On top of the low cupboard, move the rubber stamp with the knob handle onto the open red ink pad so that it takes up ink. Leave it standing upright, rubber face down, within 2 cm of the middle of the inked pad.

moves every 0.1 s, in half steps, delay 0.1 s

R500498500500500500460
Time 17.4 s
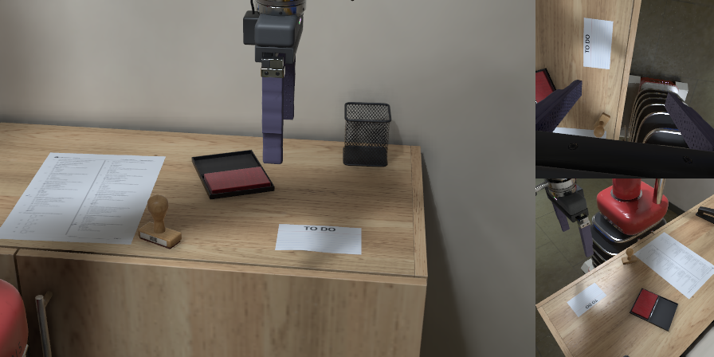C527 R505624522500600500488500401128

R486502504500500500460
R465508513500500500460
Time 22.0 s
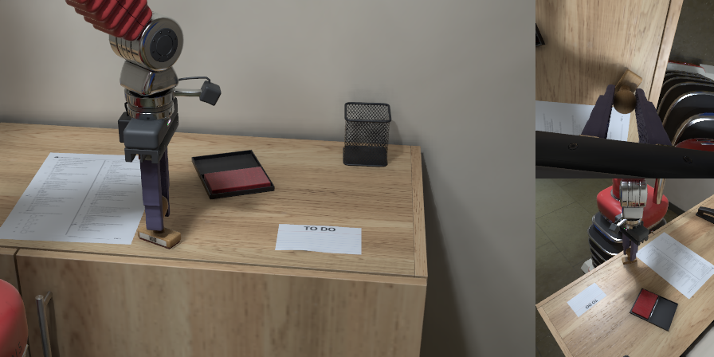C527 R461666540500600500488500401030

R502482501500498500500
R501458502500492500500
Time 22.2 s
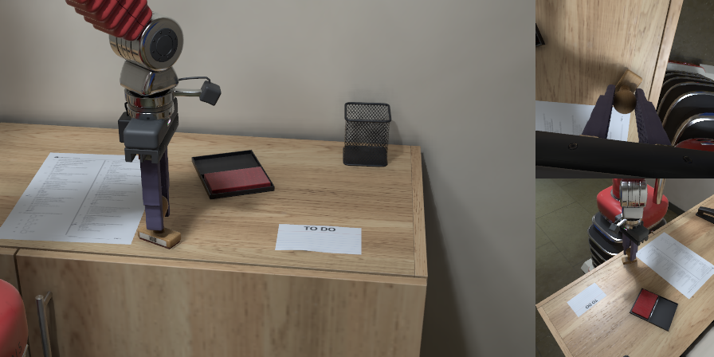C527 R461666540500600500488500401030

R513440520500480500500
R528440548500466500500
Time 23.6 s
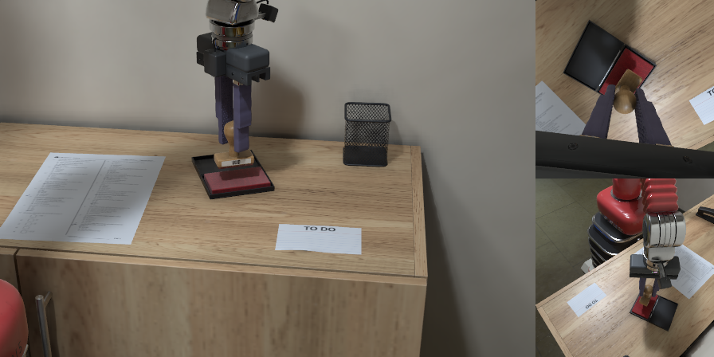C527 R488656583500600499565500424030

hold
R502512501
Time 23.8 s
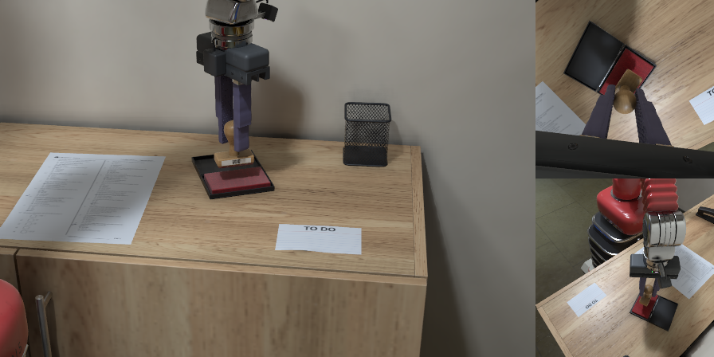C527 R488656583500600500565500424030

R503524503
R503532503
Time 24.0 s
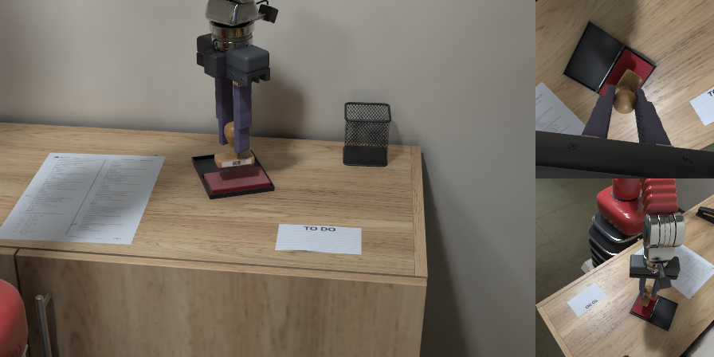C527 R488657583500600500565500424030

R504526501
R502522501
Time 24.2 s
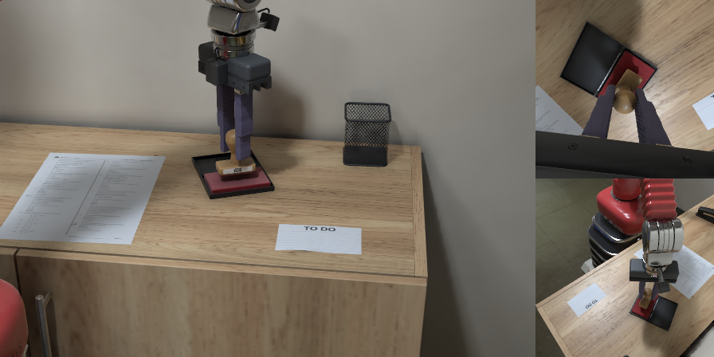C527 R488661583500600500565500424030

R500516500
hold
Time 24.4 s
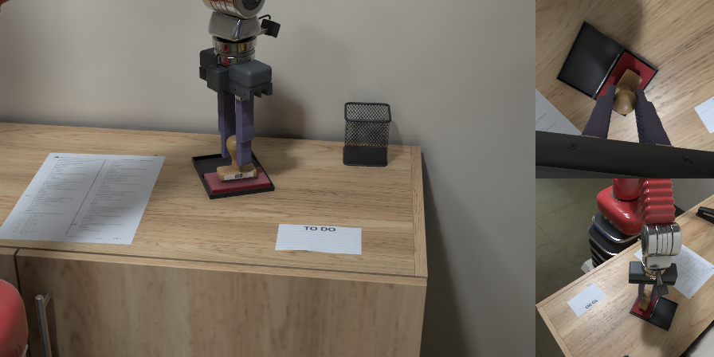C527 R488663583500600500565500424030

hold
R498504499500500500540
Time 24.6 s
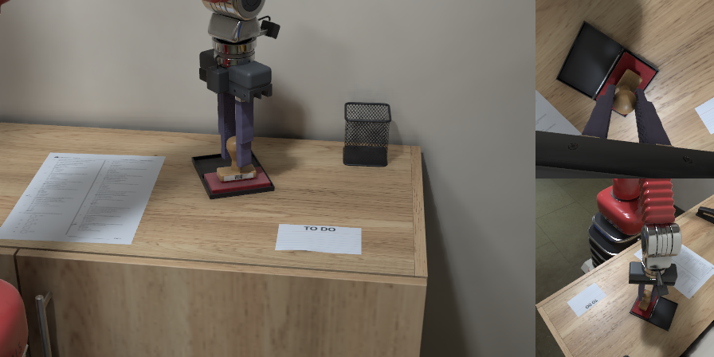C527 R488663583500600500565500424030

hold
hold
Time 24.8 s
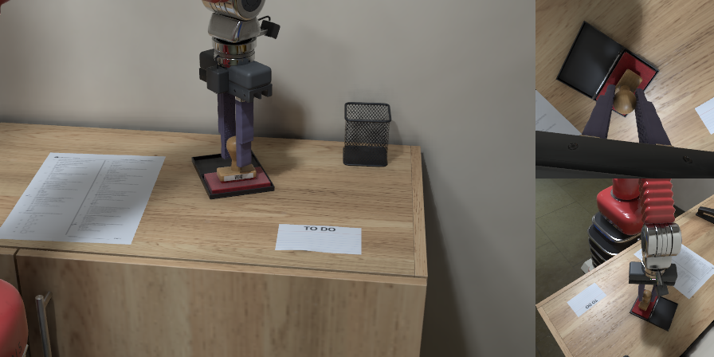C527 R488663583500600500565500424030

hold
R500498500
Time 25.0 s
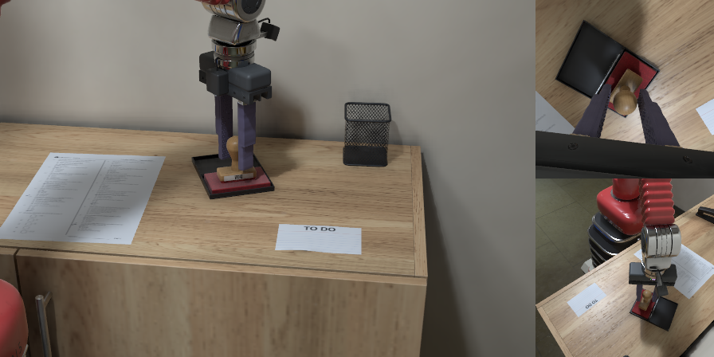C527 R488664583500600500565500424047

hold
hold
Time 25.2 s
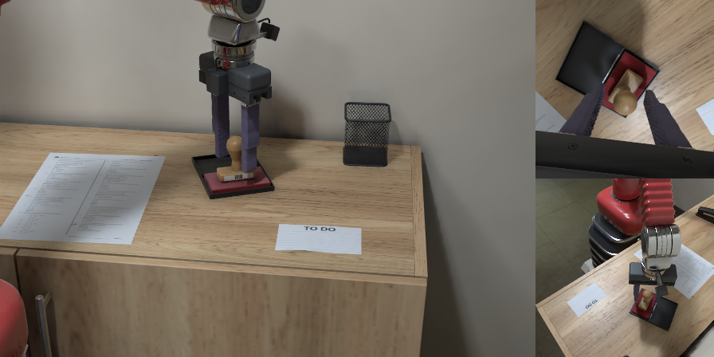C527 R488664583500600500565500424065

hold
R500492500
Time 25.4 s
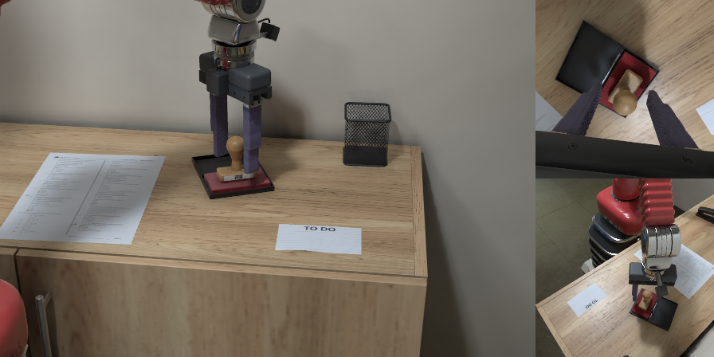C527 R488664583500600500565500424070

R500470500
R500442500
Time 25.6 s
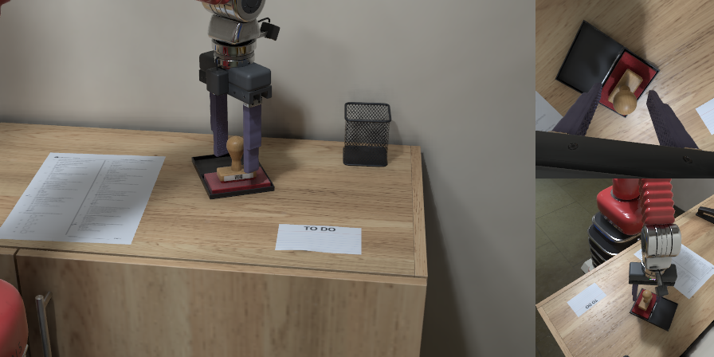C527 R488663583500600500565500424070

R499412502
R498398499
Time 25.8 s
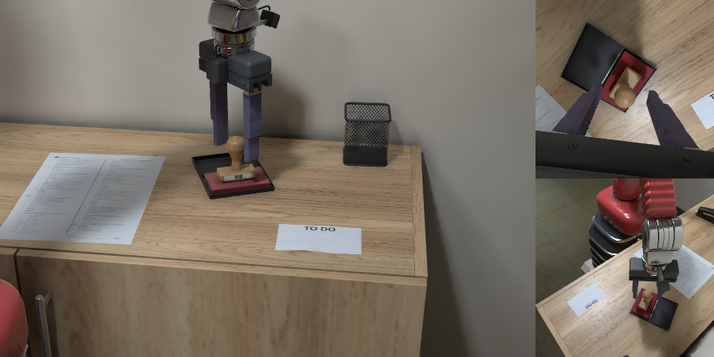C527 R488657583500600500565500424070

R500400500
R500416500
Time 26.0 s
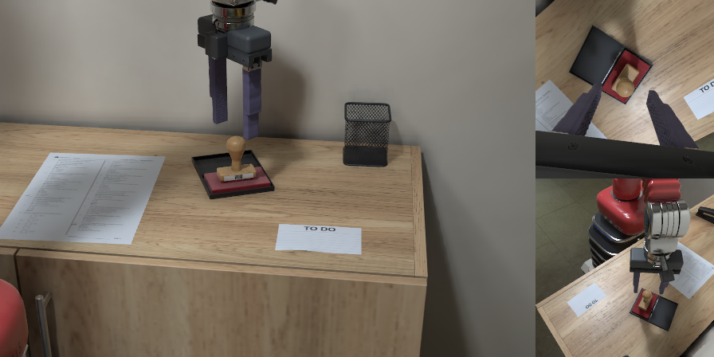C527 R488646583500600500565500424070

R500448500
hold
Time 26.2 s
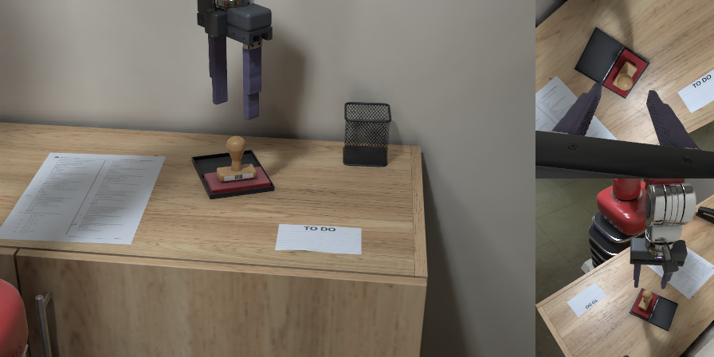C527 R488638584500600500565500424070

hold
hold
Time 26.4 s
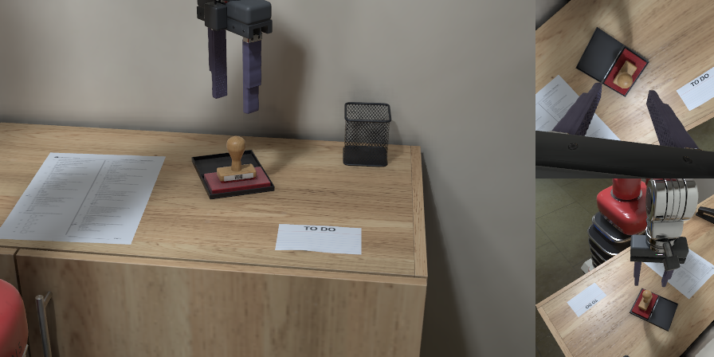C527 R488638583500600500565500424070

hold
hold
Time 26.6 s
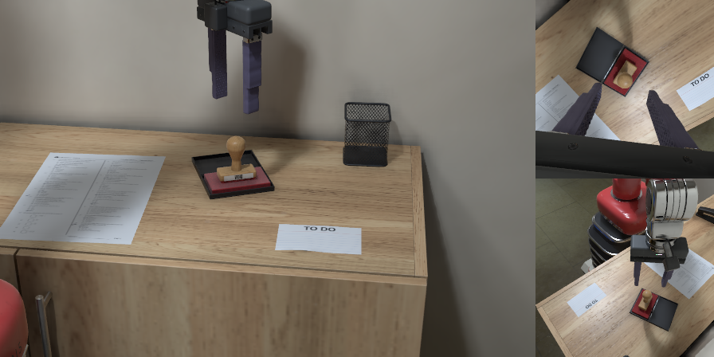C527 R488638583500600500565500424070

hold
hold
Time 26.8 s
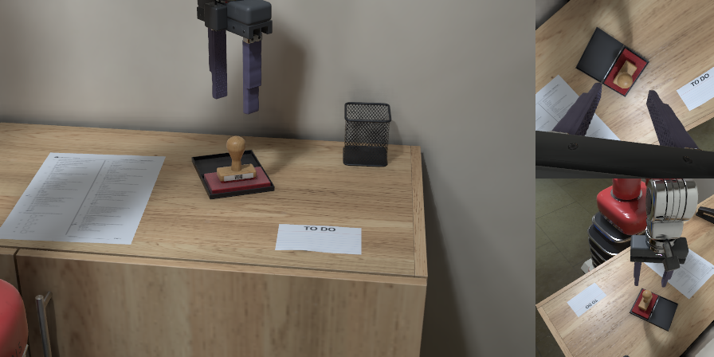C527 R488638583500600500565500424070

hold
hold
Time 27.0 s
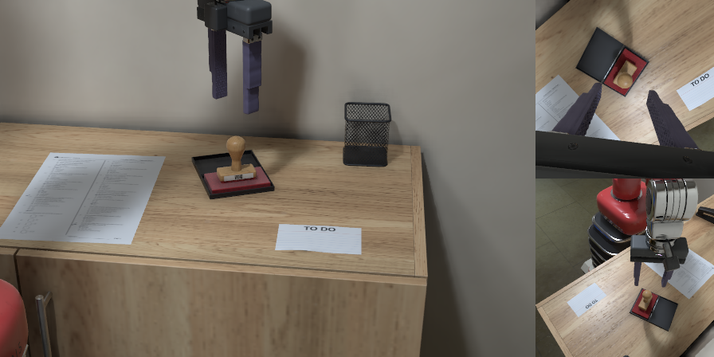C527 R488638583500600500565500424070

hold
hold
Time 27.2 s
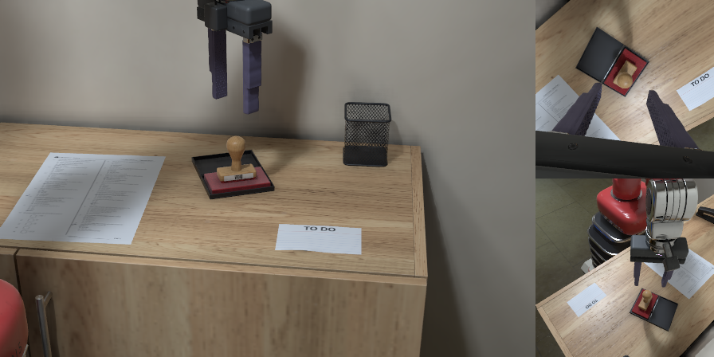C527 R488638583500600500565500424070

hold
hold
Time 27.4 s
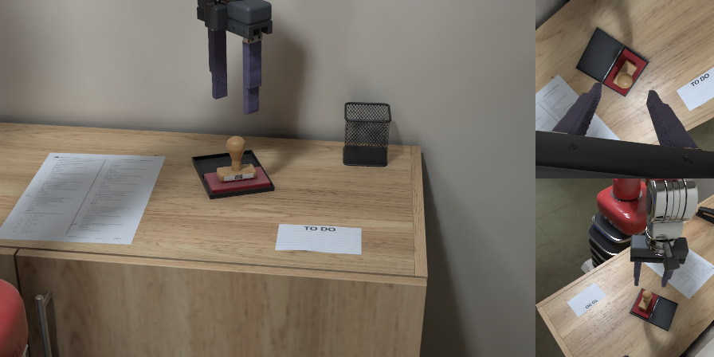C527 R488638583500600500565500424070

hold
hold
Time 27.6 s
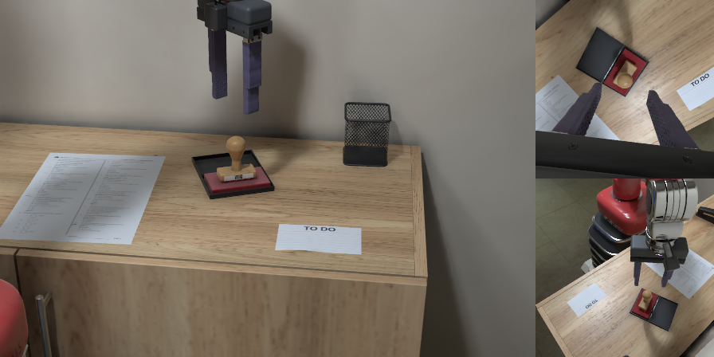C527 R488638583500600500565500424070

hold
hold
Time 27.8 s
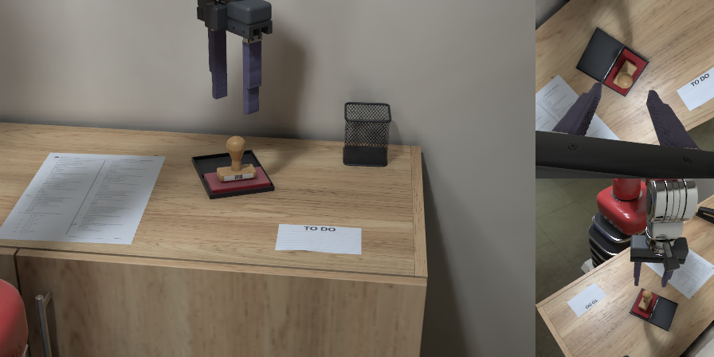C527 R488638583500600500565500424070

done
